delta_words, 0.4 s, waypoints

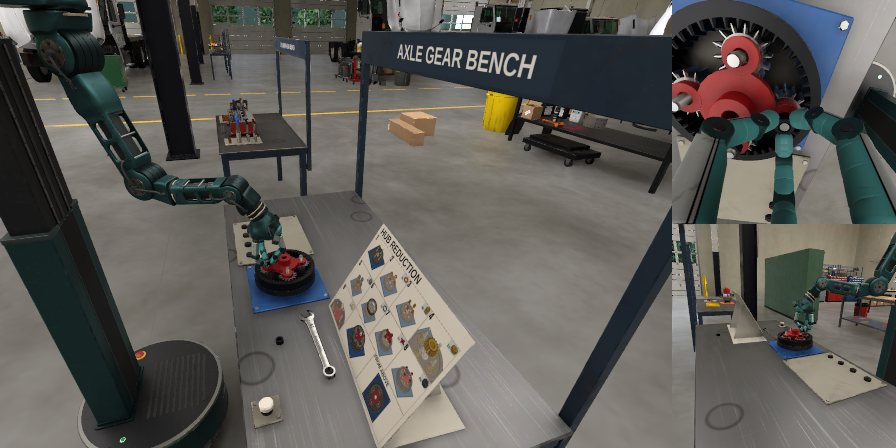R -198 614 874, 0 100 0, -100 0 -1, 13, tips 0 -14 152, 13 8 152, -13 8 151. Base. Camera 708, 1 49 87, 100 -2 0

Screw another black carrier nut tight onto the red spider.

R left 2 up 4 away 1 ccw 21 open 6t500497500i503501500m498501500 B500500500
